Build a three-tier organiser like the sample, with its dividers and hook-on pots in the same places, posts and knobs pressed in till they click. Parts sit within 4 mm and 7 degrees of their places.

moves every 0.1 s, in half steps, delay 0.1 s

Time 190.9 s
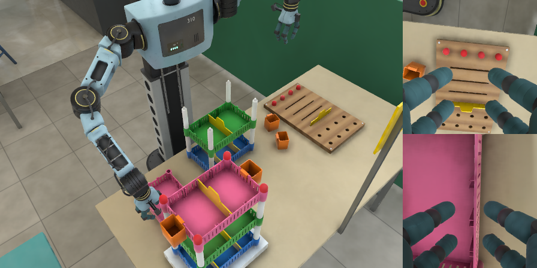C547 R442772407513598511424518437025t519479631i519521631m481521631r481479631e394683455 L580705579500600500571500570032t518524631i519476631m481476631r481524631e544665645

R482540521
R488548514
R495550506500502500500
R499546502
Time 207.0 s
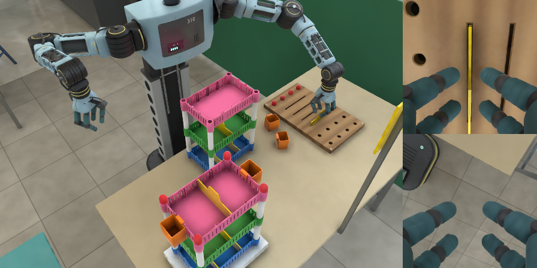C547 R394705455500600500460500408023t519480631i519520631m481520631r481480631e347665514 L621771530500600500437500578018t519517631i519483631m481483631r481517631e581681584

L500474500
hold
hold
hold
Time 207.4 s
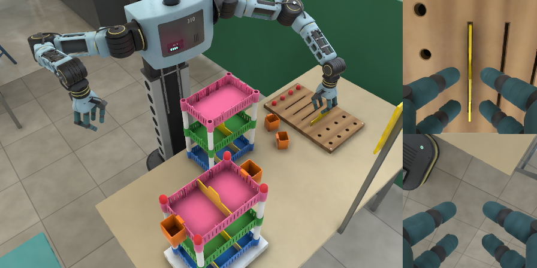C547 R394705455500600500460500408023t519480631i519520631m481520631r481480631e347665513 L621767530500600500437500578018t519517631i519483631m481483631r481517631e581679586

hold
L497512503e501498493
L497526503
L499538502
L500542500
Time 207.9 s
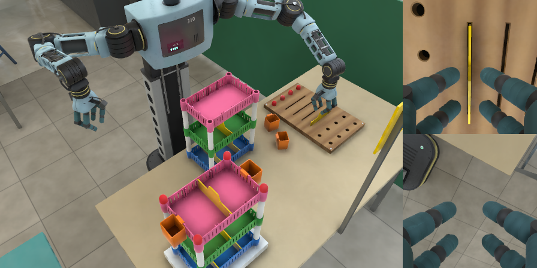C547 R394705455500600500460500408023t519480631i519520631m481520631r481480631e347665514 L621769530500600500437500578018t519517631i519483631m481483631r481517631e581679585

L499538502
L499532502
L499518502
hold
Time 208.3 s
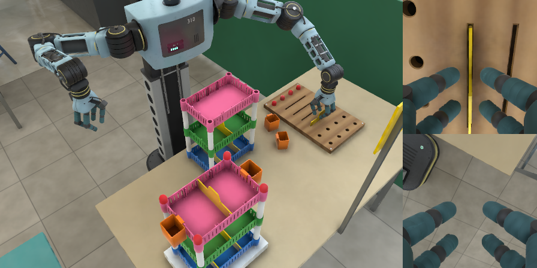C547 R394705455500600500460500408023t519480631i519520631m481520631r481480631e347665514 L621776530500600500437500578018t519517631i519483631m481483631r481517631e581682582

L499502502
hold
hold
Lt500496500i500504500m500504500r500496500
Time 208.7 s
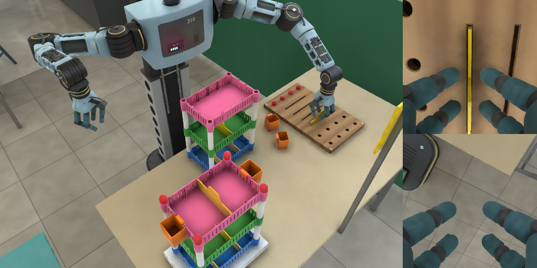C547 R394705455500600500460500408023t519480631i519520631m481520631r481480631e347665514 L621777530500600500437500578018t519517631i519483631m481483631r481517631e580683582

hold
Lt500496500i500504500m500504500r500496500
Lt500496500i500504500m500504500r500496500
Lt500496500i500504500m500504500r500496500
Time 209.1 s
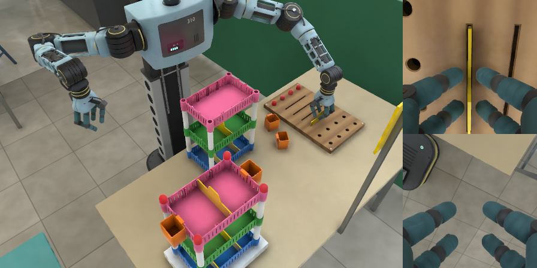C547 R394705455500600500460500408023t519480631i519520631m481520631r481480631e347665514 L621777530500600500437500578010t519513631i519487631m481487631r481513631e580683582

Lt500496500i500504500m500504500r500496500
Lt500496500i500504500m500504500r500496500
Lt500496500i500504500m500504500r500496500
Lt500496500i500504500m500504500r500496500
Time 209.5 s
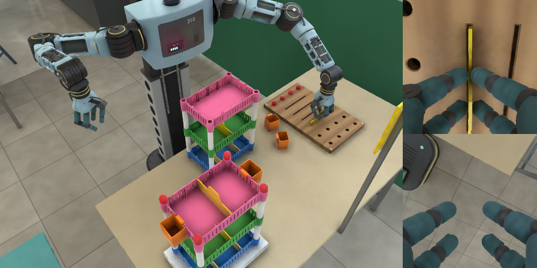C547 R394705455500600500460500408023t519480631i519520631m481520631r481480631e347665514 L621777530500600500437500578000t519508631i519491631m481491631r481509631e580683582

Lt500499500i500502500m500501500r500499500
Lt500498499i500504498m500505498r500495498
hold
Lt500495497i500509495m500510495r500490495
Lt500498499i500503499m500505498r500495498
Li500503499m500504498r500496498
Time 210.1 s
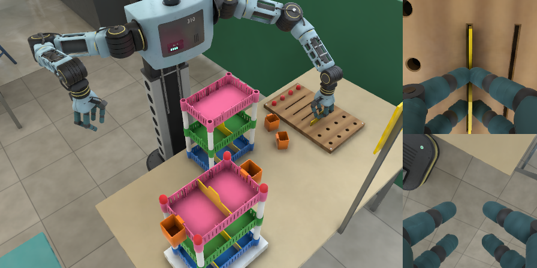C547 R394705455500600500460500408023t519480631i519520631m481520631r481480631e347665514 L621777530500600500437500578000t519506630i519494630m481493631r481508631e580683582

Lt500501500i500500499m500502499r500498499
Lt500505500i500496500m500497499r500503499
Lt500507500i500493500m500494500r500505500
Li500494501m500494500r500506500
Lr500504501
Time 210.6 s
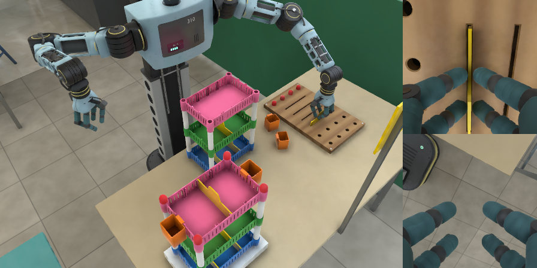C547 R394705455500600500460500408023t519480631i519520631m481520631r481480631e347665514 L621777530500600500437500578007t519512631i519489630m481489631r481511631e580683582

Lr500502500
L503498505
L508498506
L512498510
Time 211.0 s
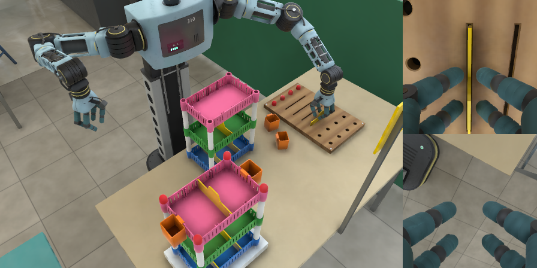C547 R394705455500600500460500408023t519480631i519520631m481520631r481480631e347665514 L621777530500600500437500578011t519513631i519487631m481486631r481514631e580683582

L512498513
L509500511
hold
L500500503
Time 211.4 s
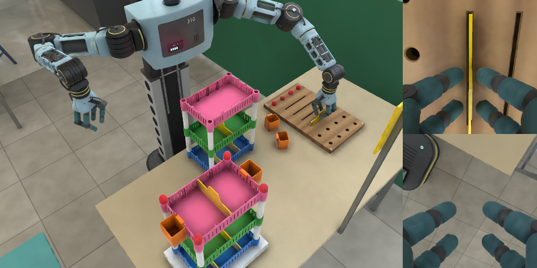C547 R394705455500600500460500408023t519480631i519520631m481520631r481480631e347665514 L623777532500600500437500578011t519514631i519487631m481486631r481514631e580683582

hold
hold
hold
Lt500496500i500505500m500505500r500496500
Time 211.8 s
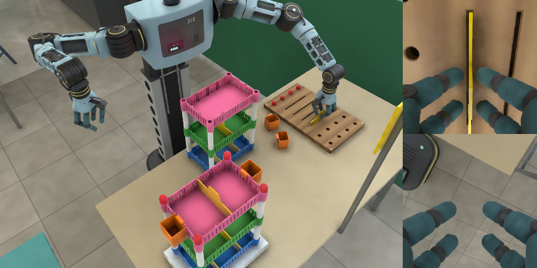C547 R394705455500600500460500408023t519480631i519520631m481520631r481480631e347665514 L623777532500600500437500578011t519514631i519487631m481486631r481514631e580683582

hold
Lt500496500i500505500m500505500r500496500
Lt500496500i500505500m500505500r500496500
Lt500496500i500505500m500505500r500496500
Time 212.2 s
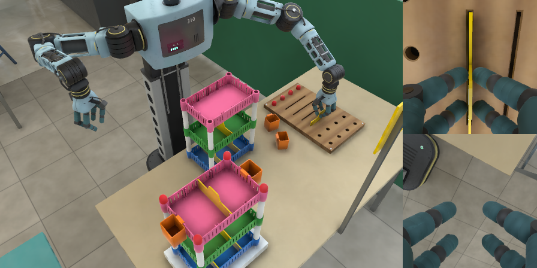C547 R394705455500600500460500408023t519480631i519520631m481520631r481480631e347665514 L623777532500600500437500578002t519509631i519491631m481491631r481510631e580683582

Lt500501500i500501500m500505500r500496500
Lt500498499i500504498m500503499r500497499
Lt500494497i500510495m500509495r500492496
Lt500490495i500515492m500514492r500486492
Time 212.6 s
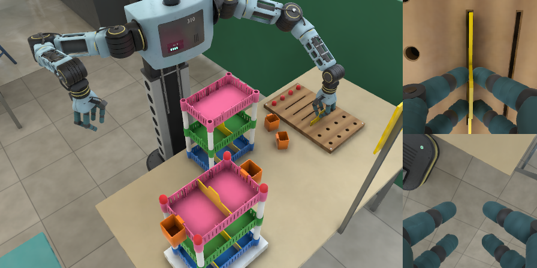C547 R394705455500600500460500408023t519480631i519520631m481520631r481480631e347665514 L623777532500600500437500578000t519509631i519493631m481493632r481509631e580683582

Lt500489495i500516492m500515492r500484492
hold
Lr500486493
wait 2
L499474502
L499446502
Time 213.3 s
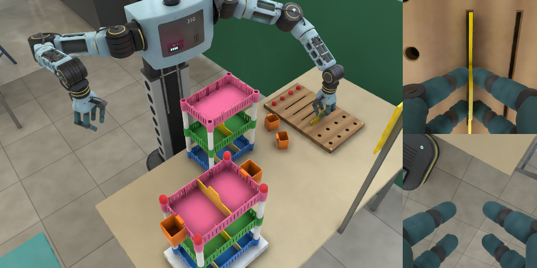C547 R394705455500600500460500408023t519480631i519520631m481520631r481480631e347665514 L623777532500600500437500578000t519507630i519494631m481494631r481508630e580683582

L500406500
L499378502
L496356502
L490350502500502500500e504448542
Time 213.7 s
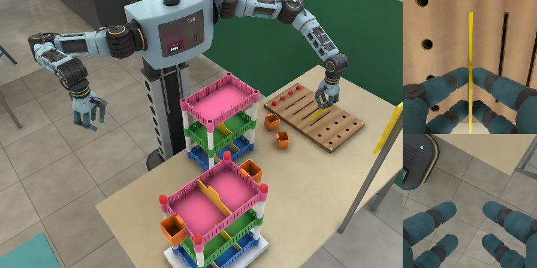C547 R394705455500600500460500408023t519480631i519520631m481520631r481480631e347665514 L623761532500600500437500578000t519507630i519494631m481494631r481508630e581678588

L477348499500508500500e499452541
L462352499502514501500e496456541
L438362500502522501500
L415374499502528501500
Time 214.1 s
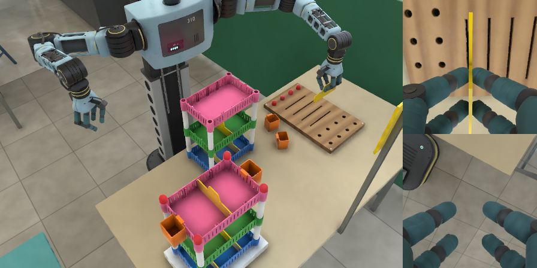C547 R394705455500600500460500408023t519480631i519520631m481520631r481480631e347665514 L619735531501600500441501581000t519507630i519494631m481494631r481508630e581669596

L392394498502534501500
L376410495500540503500
L363428495500546503500
L357438492500548503500
